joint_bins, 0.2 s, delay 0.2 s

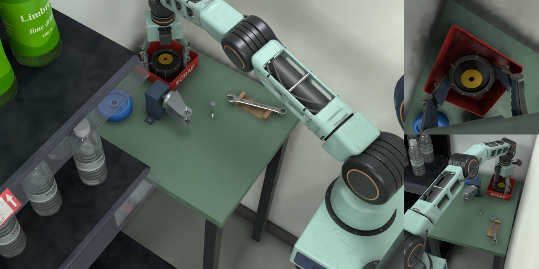R joints 12 76 -16 37 16 69 25, 694 -199 23, 0 0 -100, -73 -68 0, 96. Torso joints 418. Camera 5 673 1287, 30 -47 -83, -83 -56 2

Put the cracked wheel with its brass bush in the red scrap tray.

128 127 128 128 128 129 128 161 128
